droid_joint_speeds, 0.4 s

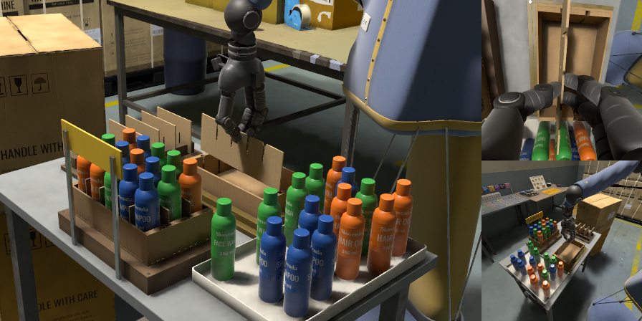R joints 121 -15 -109 90 -67 32 -15, 596 329 177, -3 -7 -100, -87 -50 6, 0, tips 0 -11 176, 15 10 178, -15 10 178. Torso joints 607. Base. Camera 917 1640 706, -22 -89 -40, -97 23 3

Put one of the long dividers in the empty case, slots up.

[-0.04, -0.01, -0.01, -0.02, 0.01, -0.01, 0.00, 1.00, 0.000, 0.000, 0.000, 0.000, 0.000, 0.000, 0.000, 0.000, 0.000, 0.000, 0.000, 0.000, 0.000]
